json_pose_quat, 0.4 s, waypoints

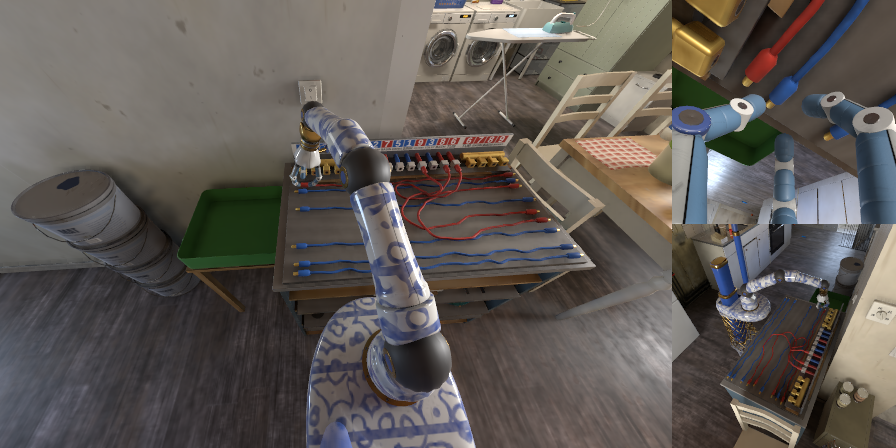R 653 221 81, 0 22 -97, -99 -14 -4, 35, tips 0 -26 146, 22 13 146, -22 13 146. Base. Head -4 53. Camera 14 146 652, 60 -4 -80, -7 -100 0
{"arm": {"position": [0.653, 0.221, 0.081], "rotation": [0.087, -0.752, 0.649, 0.073], "gripper": 0.035, "thumb": [0.000, -0.026, 0.146], "index": [0.022, 0.013, 0.146], "middle": [-0.022, 0.013, 0.146]}, "base": [0.000, 0.000, 0.000], "head": [-0.070, 0.925]}

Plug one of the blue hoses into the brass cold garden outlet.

{"arm": {"position": [0.652, 0.222, 0.077], "rotation": [0.087, -0.752, 0.649, 0.072], "index": [0.022, 0.013, 0.147], "middle": [-0.022, 0.013, 0.147]}}
